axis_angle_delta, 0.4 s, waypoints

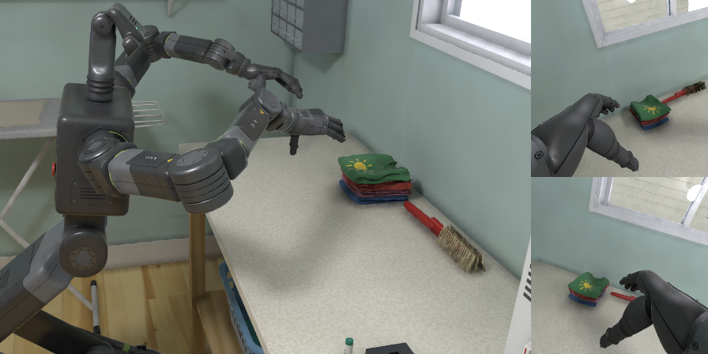R 533 -148 1093, 35 43 -84, 92 0 38, 96, tips 15 -11 123, 21 104 125, 4 104 125, -12 105 122, -28 104 103. L 532 173 1093, 35 -42 -84, -93 -1 -38, 96, tips 15 11 123, 21 -104 125, 4 -104 125, -13 -104 122, -27 -100 105. Base. Camera 65 -1542 1638, 22 89 -40, 97 -23 3

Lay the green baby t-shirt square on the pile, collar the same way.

right position: 0.1 0.0 -0.1; rotation: -0.32 0.86 0.40 0.3; thumb: 0.0 0.0 0.0; index: 0.0 0.0 0.0; middle: 0.0 0.0 0.0; ring: 0.0 0.0 0.0; little: 0.0 0.0 0.0
left position: 0.1 0.0 -0.1; rotation: 0.19 0.87 -0.46 0.3; thumb: 0.0 0.0 0.0; index: 0.0 0.0 0.0; middle: 0.0 0.0 0.0; ring: 0.0 0.0 0.0; little: -0.1 -0.3 -0.2
base: 0.0 0.0 0.0
